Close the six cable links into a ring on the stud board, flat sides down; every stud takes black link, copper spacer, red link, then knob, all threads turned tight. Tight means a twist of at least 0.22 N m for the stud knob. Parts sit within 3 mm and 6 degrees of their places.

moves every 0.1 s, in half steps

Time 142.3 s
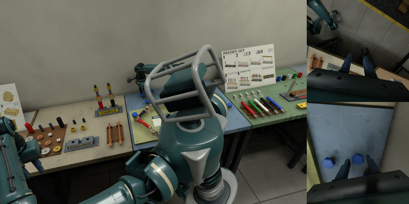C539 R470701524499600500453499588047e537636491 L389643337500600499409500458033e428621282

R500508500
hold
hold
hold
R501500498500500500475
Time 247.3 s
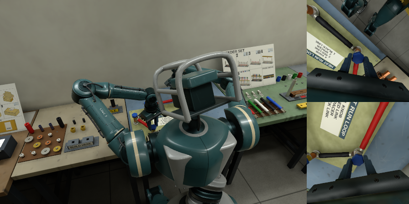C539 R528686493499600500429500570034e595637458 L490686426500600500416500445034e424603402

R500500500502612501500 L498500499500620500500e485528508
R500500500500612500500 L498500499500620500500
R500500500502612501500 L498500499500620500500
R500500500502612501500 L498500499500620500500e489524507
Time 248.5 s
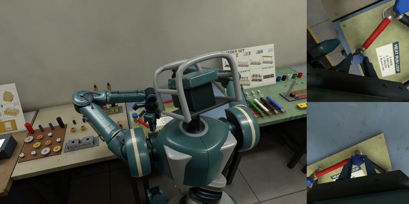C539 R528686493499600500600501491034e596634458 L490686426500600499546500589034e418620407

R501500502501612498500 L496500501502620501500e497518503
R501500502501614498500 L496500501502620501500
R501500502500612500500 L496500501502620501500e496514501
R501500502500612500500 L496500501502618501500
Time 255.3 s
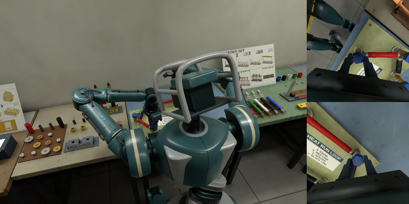C539 R528686493499600500547501588034e595636458 L490686426500600500458500591034e419616406

R499500502500612500500 L496502499500618500500
R499500502500612500500 L496502499500618500500
R499500502502612501500 L496502499499618502500e494522507
R501500502502612501500 L496502499499618502500
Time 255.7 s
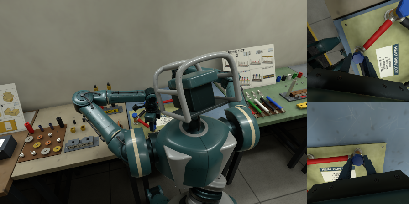C539 R528686493499600500597501526034e595635458 L490686426500600500541500591034e418620407

R501500502500612500500 L496502501500618500500e495516503
R501500502500612500500 L496502501500620500500
R501500502500612500500 L496502501502618501500
R501500502500612500500 L496502501502618501500e497518503
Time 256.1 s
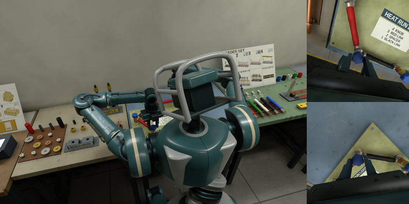C539 R528686493499600500585501447034e595634458 L490686426500600500596500528034e417624408

R501500502500612500500 L498502501502618501500
R501500502500612500500e499484498 L498502501500618500500
R502500501500600500500 L498502501500604500500e498512501
R502500501500558500500 L498502501500562500500
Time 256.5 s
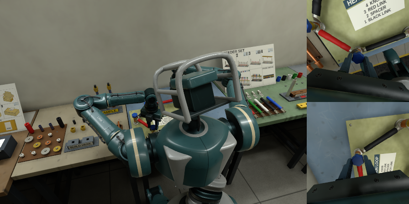C539 R528686493499600500527500404034e595632457 L490686426500600500588500452034e417627409

R502500501501520498500
hold
hold
L500500500500500500500
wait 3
R502500501500500500510 L500500500500500500510
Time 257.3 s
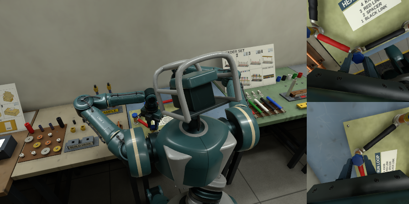C539 R528686493499600500524500403034e595632457 L490686426500600500586500448034e417628409

hold
hold
hold
R498500499501490498500 L500500500500490500500
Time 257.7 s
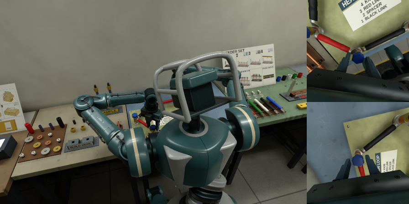C539 R528686493499600500523500403044e596632457 L490686426500600500586500448044e417628409

R498500499500450500500 L500500500500450500500
R500500500500408500500 L499502502500408500500
R502500501500386500500 L499502502500386500500e500480494
R500500500500382500500 L500500500500382500500
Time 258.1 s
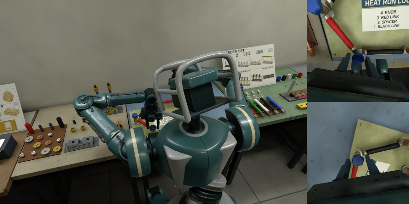C539 R528686493499600500572501430044e595633458 L490687426500600500600500502044e417626408

R500500500500380500500 L500498500500380500500
R500500500500380500500 L500500500500382500500
R500500500500380500500 L500500500500380500500e504478495
R500500500500382500500 L501500498500380500500
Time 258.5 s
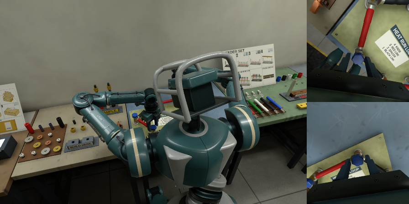C539 R528686493499600500599501510044e595634458 L490687426500600500563500578044e417622407

R500500500500382500500 L500500500500382500500
R500502500500380500500 L500500500500382500500e506476493
R500500500500380500500 L500500500500380500500
R500500500500382500500 L500500500500380500500
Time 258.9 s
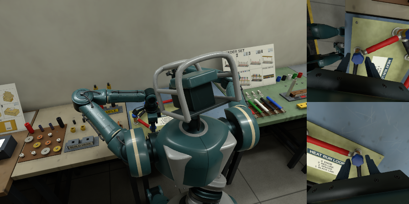C539 R528686493499600500556500583044e596636458 L490686426500600500481500598044e419617406

R500500500500382500500 L500500500500382500500e507482496
R500500500500380500500 L500498500500382500500
R500500500500380500500 L500498500500380500500e509474492
R500500500500382500500 L500500500500380500500
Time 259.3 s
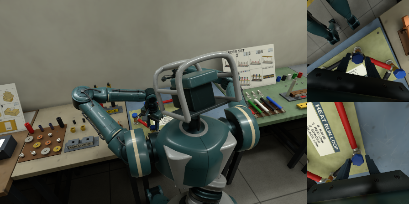C539 R528686493499600500473500596044e596637458 L490686426500600500412500548044e420613405

R499500502500382500500 L500500500500380500500e511472493
R500500500500382500500 L502500501501382498500
R500500500500380500500 L500500500501382498500e512472489
R500500500501380498500 L500500500500382500500
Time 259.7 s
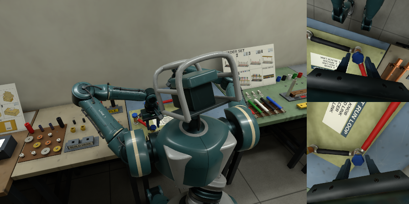C539 R528686493499600500409499541044e596638458 L490687426500600500407500464044e422607403

R500500500501382498500 L500500500500382500500
R500500500498382499500 L500500500500382500500e516470488
R500500500498382499500e498494499 L500500500501382498500
R500500500500388500500 L501498502500388500500
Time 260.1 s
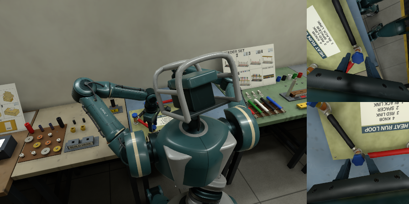C539 R528686494499600500410499457044e595638458 L490687426500600500468500405044e426601400

R498500499502428501500 L500500500500430500500
R500500500500474500500 L500500500500474500500
hold
hold
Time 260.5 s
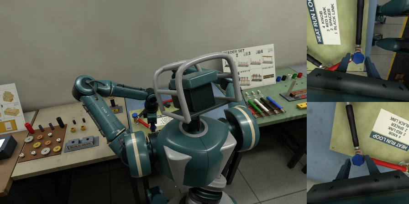C539 R528686493499600500428499431044e595638458 L490686426500600500499500400044e427599400

R500500500500500500478 L500500500500502500478
hold
hold
hold
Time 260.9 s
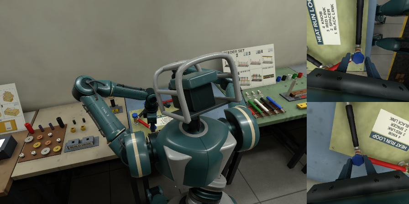C539 R528686493499600500428499430034e595638458 L490686426500600500498500400044e427599400

hold
hold
hold
hold
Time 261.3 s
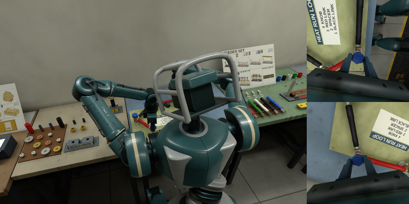C539 R528686493499600500428499430034e595638458 L490686426500600500498500400034e427599400

R502500501500508500500 L500500500500506500500
R502500501500548500500 L500500500500542500500e494506505
R502500501500592500500 L500500500500582500500
R502500501500616500500 L500500500500602500500
